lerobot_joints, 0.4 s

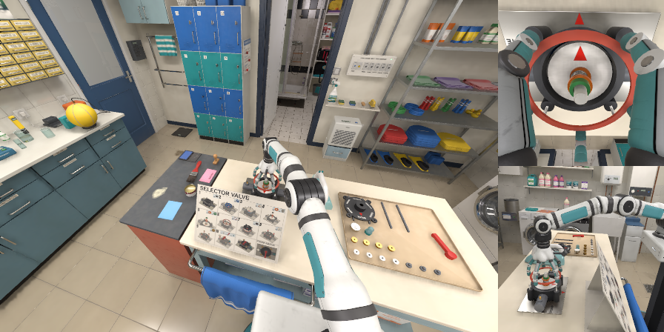R joints -23 70 37 1 73 -15, 742 297 118, -2 2 -100, 79 61 0, 147, tips 0 -86 148, 79 -26 147, 46 65 148, -47 64 147, -79 -25 147. Torso joints 767. Base. Head 15 41. Camera 25 211 860, 72 19 -66, 26 -97 0
{"j1.pos": -23.0, "j2.pos": 70.3, "j3.pos": 37.2, "j4.pos": 1.4, "j5.pos": 72.9, "j6.pos": -15.0, "grip.pos": 93, "thumb_x.pos": 0.0, "thumb_y.pos": -85.8, "thumb_z.pos": 147.5, "index_x.pos": 78.6, "index_y.pos": -25.6, "index_z.pos": 147.0, "middle_x.pos": 46.4, "middle_y.pos": 64.6, "middle_z.pos": 147.7, "ring_x.pos": -47.1, "ring_y.pos": 64.2, "ring_z.pos": 147.2, "little_x.pos": -79.0, "little_y.pos": -24.8, "little_z.pos": 146.8, "t1.pos": 766.5, "forward.pos": 0.0, "left.pos": 0.0, "turn_left.pos": 0.0, "pan.pos": 15.1, "tilt.pos": 41.4}

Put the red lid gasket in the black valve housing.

{"j1.pos": -23.1, "j2.pos": 70.7, "j3.pos": 37.0, "j4.pos": 1.1, "j5.pos": 72.8, "j6.pos": -14.3, "grip.pos": 84, "thumb_x.pos": 0.0, "thumb_y.pos": -79.3, "thumb_z.pos": 149.2, "index_x.pos": 58.8, "index_y.pos": -18.7, "index_z.pos": 150.1, "middle_x.pos": 36.0, "middle_y.pos": 53.2, "middle_z.pos": 149.8, "ring_x.pos": -34.1, "ring_y.pos": 50.2, "ring_z.pos": 150.2, "little_x.pos": -59.0, "little_y.pos": -18.8, "little_z.pos": 149.8, "t1.pos": 766.5, "forward.pos": 0.0, "left.pos": 0.0, "turn_left.pos": 0.0, "pan.pos": 15.1, "tilt.pos": 41.4}
